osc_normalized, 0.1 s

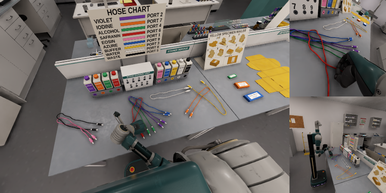R 348 -25 820, 20 7 -98, 21 -98 -2, 0, tips 17 41 107, 19 54 108, 7 45 62, -10 43 56, -22 42 51. Base. Head -15 56. Camera 120 -20 1512, 54 -14 -83, -26 -97 0

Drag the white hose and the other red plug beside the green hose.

[0.000, 0.000, 0.000, 0.000, 0.000, 0.000, 1.00, -0.002, -0.023, 0.029, -0.006, 0.015, 0.023, 0.000, 0.000, 0.000, 0.000, 0.000, 0.000, 0.000, 0.000, 0.000, 0.000, 0.000, 0.000, 0.000, 0.000]
